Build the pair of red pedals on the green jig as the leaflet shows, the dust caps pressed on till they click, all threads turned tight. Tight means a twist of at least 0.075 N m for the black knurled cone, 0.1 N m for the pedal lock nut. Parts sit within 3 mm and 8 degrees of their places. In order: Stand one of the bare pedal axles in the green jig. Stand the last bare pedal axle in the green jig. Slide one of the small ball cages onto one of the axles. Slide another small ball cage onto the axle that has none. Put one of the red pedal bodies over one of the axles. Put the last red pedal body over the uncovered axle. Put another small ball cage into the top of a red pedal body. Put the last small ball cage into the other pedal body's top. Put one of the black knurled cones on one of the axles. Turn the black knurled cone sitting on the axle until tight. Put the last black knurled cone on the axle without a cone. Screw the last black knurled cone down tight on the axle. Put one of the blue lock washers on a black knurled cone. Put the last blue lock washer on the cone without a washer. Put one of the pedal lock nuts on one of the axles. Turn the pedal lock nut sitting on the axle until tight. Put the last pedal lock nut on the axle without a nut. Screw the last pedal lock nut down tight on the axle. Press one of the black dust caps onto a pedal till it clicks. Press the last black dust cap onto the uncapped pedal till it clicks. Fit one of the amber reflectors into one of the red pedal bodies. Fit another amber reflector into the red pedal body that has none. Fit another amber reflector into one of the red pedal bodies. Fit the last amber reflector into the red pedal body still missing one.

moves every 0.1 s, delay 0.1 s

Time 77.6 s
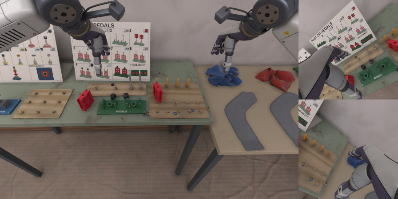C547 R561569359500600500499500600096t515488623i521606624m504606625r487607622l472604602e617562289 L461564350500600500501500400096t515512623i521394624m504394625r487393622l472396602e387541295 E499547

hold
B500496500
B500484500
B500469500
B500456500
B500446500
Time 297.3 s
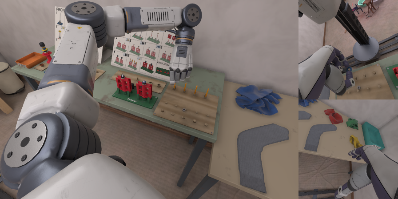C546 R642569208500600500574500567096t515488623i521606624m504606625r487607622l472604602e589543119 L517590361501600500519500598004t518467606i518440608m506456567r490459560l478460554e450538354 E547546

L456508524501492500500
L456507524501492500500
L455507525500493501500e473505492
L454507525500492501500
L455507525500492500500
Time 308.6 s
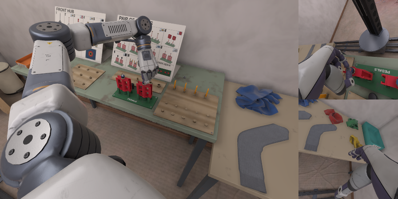C546 R642569208500600500574500567096t515488623i521606624m504606625r487607622l472604602e589543120 L494604376500600500472500596002t517466606i518442607m506456564r490458557l478459552e431547350 E547546

hold
Lt500490496i502511494m500500502r500500501l501500501
Lt502480488i504520486
L499502500t504471479i507527476m500500501e500498500
L500503500t504470478m500499499r500499499l500500499e502497501
Li507528475m500499498r500499498
hold
L499503501m500500498l500499499
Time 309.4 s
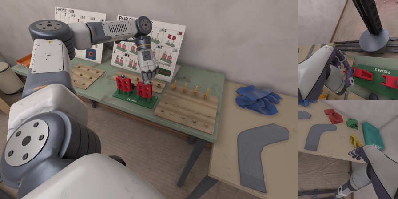C546 R642569208500600500574500567096t515488623i521606624m504606625r487607622l472604602e589543120 L494604376500600500472500596002t517465606i519441608m506455564r490457557l478459552e431546350 E547546

hold
L499503501500503500500
L499503500500518500500
L499503500500534501500
L500503500500542501500
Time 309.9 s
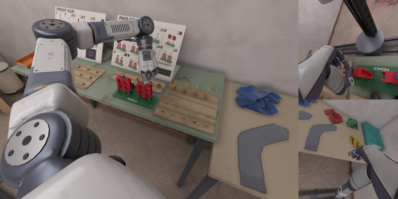C546 R642569208500600500574500567096t515488623i521606624m504606625r487607622l472604602e589543120 L494604376500600500504500600002t517465606i518441608m506455563r490457557l478458551e436545352 E547546

L500502500500544501500e525492507
L499502499500544501500
L499501500500542501500
L499501500500532500500
L499501500500519500500t503477484i505525482r500500499
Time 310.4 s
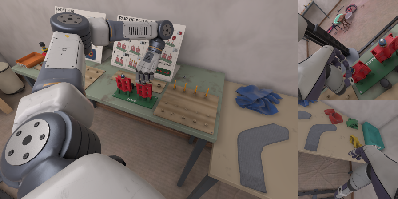C546 R642569208500600500574500567096t515488623i521606624m504606625r487607622l472604602e589543120 L494604376500600500564499577001t517464606i518441608m506455563r490457557l478458551e445543354 E547546

L499501500500509501500t501491495i502510495
Lt500501500i500499500r500500501
Lt500503500i499496500r500500501
Lt500505501i499494500
Lt500507500i499493499m500501505r500501502l501502502
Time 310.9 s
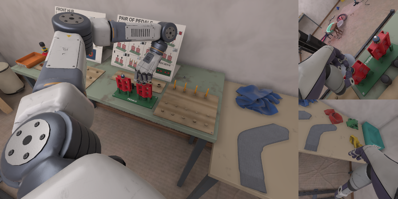C546 R642569208500600500574500567096t515488623i521606624m504606625r487607622l472604602e589543119 L494604376499600500569500572007t517468607i518437608m506455563r490457557l478458551e445543354 E547546

Lt500505500i499496500m500501506r500503504l500501503
Lt500502500i500499500m500500506r500503504l501502505
L501500500500496499500m500500506r500501506l500501503
L501500500500477499500i500501500m500500505l501502503e495500499
L500500501500457500500m500501504l500501503
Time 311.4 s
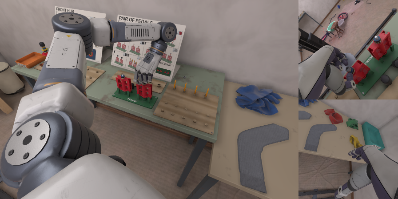C546 R642569208500600500574500567096t515488623i521606624m504606625r487607622l472604602e589543120 L494604376500600500559500581011t517472607i518435608m506456572r490460564l479461556e444543354 E547546

L500500501500447500500r500500502
L500501501500445499500e472506492
L500500501500445499500l500500501
L500499501500445499500
L500499501500444499500
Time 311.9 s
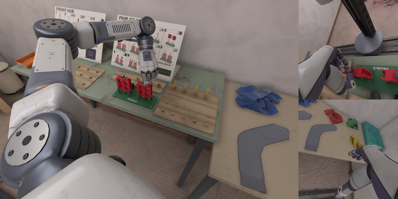C546 R642569208500600500574500567096t515488623i521606624m504606625r487607622l472604602e589543119 L494604376499600500465499594011t517471607i517435608m507457574r490460566l478461559e429547349 E547546

L500499501500444499500
L499500501500445499500
L499500500500445499500
L499499500501445499500
L499499500501448500500e470516470
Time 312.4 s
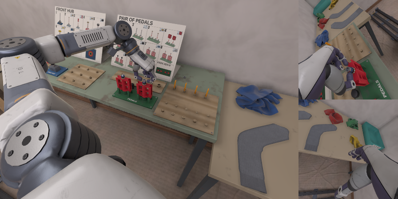C546 R642569208500600500574500567096t515488623i521606624m504606625r487607622l472604602e589543119 L494604377499600500402499519011t517471607i517435608m507457574r490460566l478461559e408554335 E547546

L499500500501450500500
L500499500501453499500
L499500500500456499500
L500500500500456499500
L500500500500455500500
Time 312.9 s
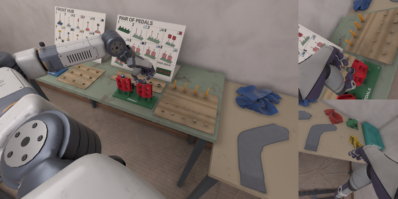C546 R642569208500600500574500567096t515488623i521606624m504606625r487607622l472604602e589543120 L493604377500600500421500439011t517471607i517435608m507457574r490460566l478461559e400557327 E547546

L500499500500454500500e510498510
L499500500500452500500
L499500500500449500500
L499500500500446500500
L500500500500444501500
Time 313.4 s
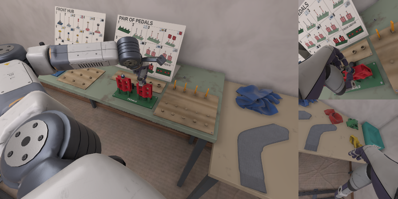C546 R642569208500600500574500567096t515488623i521606624m504606625r487607622l472604602e590543120 L493604376501600500498500400011t517471607i517435608m507457574r490460566l478461559e409553336 E547546

L500500500500443501500
L500500499500444501500e551483530
L500500499499444501500
L500500499499443501500e543486519
L500501498499443501500t500499500i500501500e539484514
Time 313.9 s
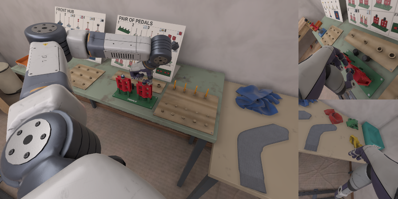C546 R642569208500600500574500567096t515488623i521606624m504606625r487607622l472604602e589543120 L493604376501600501584499446011t517471607i517435608m507457574r490460566l478461559e433546350 E547546

L501499499499455501500t500495500i501505500e528482508
L501498500499472501500
L500499500499487500500i501505500
Lt500498500i500505500
L499500500500499500500i500505500
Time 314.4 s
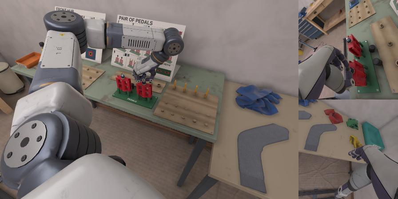C546 R642569208500600500574500567096t515488623i521606624m504606625r487607622l472604602e589543120 L493604376500600500599500490003t517467607i518441608m507457574r490460566l478461559e441541353 E547546

Lt500503500i500501500
Lt502489493i503511492m500500499r500500499l501499499
L500501500500515500500t503476484i505521483m500500497r500500497l501499498
L499501500500536500500t505470478i506526477l501499497e481499494
L499501501500551500500i504526478m500500497r500500497
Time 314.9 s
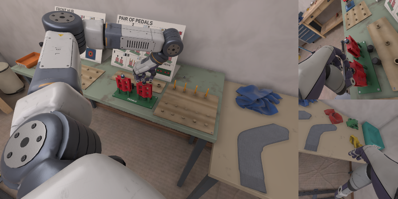C546 R642569208500600500574500567096t515488623i521606624m504606625r487607622l472604602e589543119 L493604376500600500594500467001t519466606i519442608m507457571r490460563l479460557e438541352 E547546

L499501501500555500500t504470477i506528476m500500497r500500497l500500498
L499502501500556500500m500500497r500500497l500500498
L499502501500556500500i507529475m500500497r500500497l500500498
L500503501500557500500
L500503501500556500500i507529474m500500497r500499497l500499498
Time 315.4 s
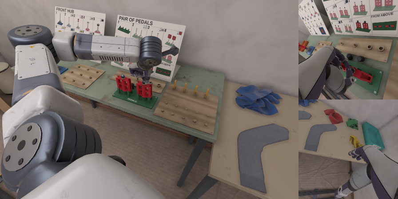C546 R642569208500600500574500567096t515488623i521606624m504606625r487607622l472604602e589543120 L493604377500600499522499403000t519464606i518441608m507457567r490460560l479460554e416550342 E547546

L500503501500556500500
L500503502501555500500
L500503502501552500500t503472477m500499498r499499499l500499498
L500503502500548499500
L500503501500546499500
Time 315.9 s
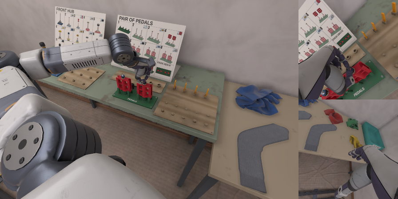C546 R642569208500600500574500567096t515488623i521606624m504606625r487607622l472604602e589543120 L493604377499600500427500432001t519464606i518441608m507456564r490459557l478458551e400558328 E547546

L500503501500545499500m500499499r500499499
L501503501500544500500
L501503501500546500500
L501503501499549500500
L501503501499552500500
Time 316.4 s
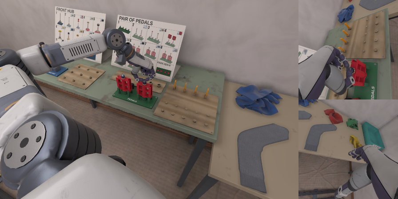C546 R642569208500600500574500567096t515488623i521606624m504606625r487607622l472604602e589543120 L494604377499600501400499499001t519464606i518441608m507455563r490458556l478458551e404556332 E547546

L501503500499554500500
L501503500499555500500
L501503499500556500500e544481529
L501503499500557500500
L500503500500556501500
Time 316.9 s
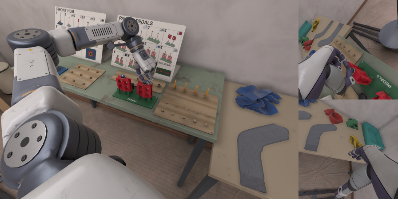C546 R642569208500600500574500567096t515488623i521606624m504606625r487607622l472604602e589543120 L494604376501600501446499584001t519464606i518441608m507455563r490458556l478458551e424547346 E547546

L500503499499556501500
L500503499499556501500e541489515
L499503499500556501500
L499503500500556501500e530489508
L499502500500550501500
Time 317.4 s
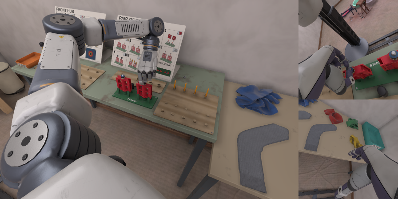C546 R642569208500600500574500567096t515488623i521606624m504606625r487607622l472604602e589543120 L494604376501600501551499586001t519464606i518441608m507455563r490458556l478458551e442542353 E547546

L499502500500533501500
L499502500500517501500t500481488i504521486
L500502500499507501500t500497498i501504498
Lt500502500i500498500
Lt500504500i499496500
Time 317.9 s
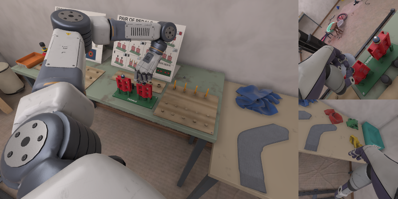C546 R642569208500600500574500567096t515488623i521606624m504606625r487607622l472604602e589543120 L494604376500600500569500572002t519465606i519441608m507455563r490458556l478458551e445541354 E547546

Lt500508501i499492500m500501502r500501501l500501501
Lt499508502i499493500m500501505r500503503
Lt499504500i500497500m500502507r500501506l501502505
Lt499500499m500501507r500501505l501501504
L500500500500492500500i500502500m500500506
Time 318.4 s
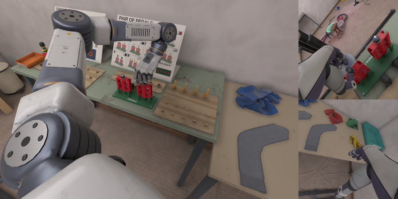C546 R642569208500600500574500567096t515488623i521606624m504606625r487607622l472604602e589543120 L494604376500600500569500573012t518472606i518434608m507457571r490460562l479460555e446541354 E547546

L500501501501471500500t499499500r500500502l501502503
L500501501501453500500r500500502e485505497
L500500501500445500500m500500501r500500502l500501502
L500499501500445499500r500500502l500500501
L500499501500444499500r500500502e463507487
